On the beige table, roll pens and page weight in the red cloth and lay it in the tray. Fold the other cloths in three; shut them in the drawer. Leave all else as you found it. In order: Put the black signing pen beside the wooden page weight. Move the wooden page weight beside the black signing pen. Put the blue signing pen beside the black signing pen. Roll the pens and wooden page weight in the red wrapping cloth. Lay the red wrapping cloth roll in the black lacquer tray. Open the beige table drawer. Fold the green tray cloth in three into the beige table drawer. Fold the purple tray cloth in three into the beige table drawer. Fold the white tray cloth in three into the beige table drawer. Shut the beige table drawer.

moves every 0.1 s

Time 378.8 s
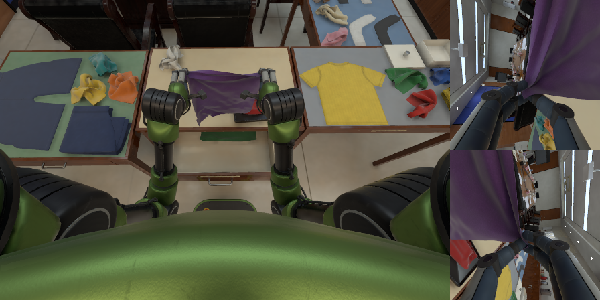C569 R532620363500521598509403521000t500495646i512504647m488503647e552654256 L465620363500521598509597479000t500506646i512496648m488499647e447654256 E500569

hold
R500499498 L500499498
hold
hold
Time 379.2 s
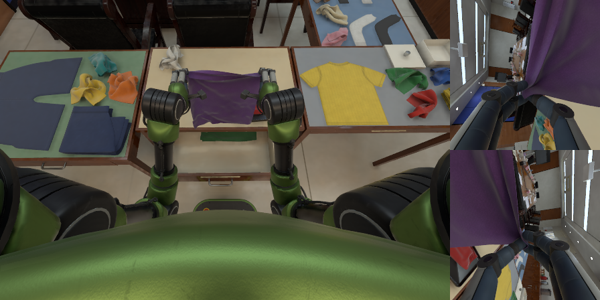C569 R532620363500521598509403521000t500495646i512504647m488503647e552654256 L466620362500521598509597479000t500506646i512496648m488499647e447654255 E500569

hold
hold
hold
hold
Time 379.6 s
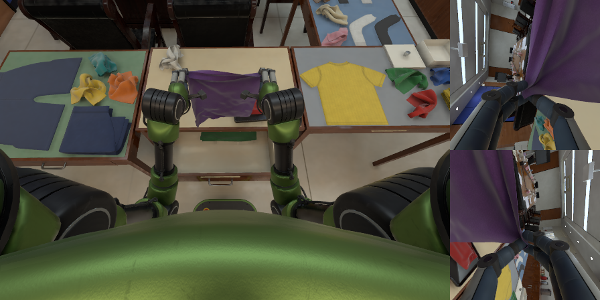C569 R532620363500521598509403521000t500495646i512504647m488503647e552654256 L466620362500521598509597479000t500506646i512496648m488499647e447654255 E500569

hold
hold
R500506492498500500500 L500506492498500500500
R500514485495500500500 L500514485495500500500
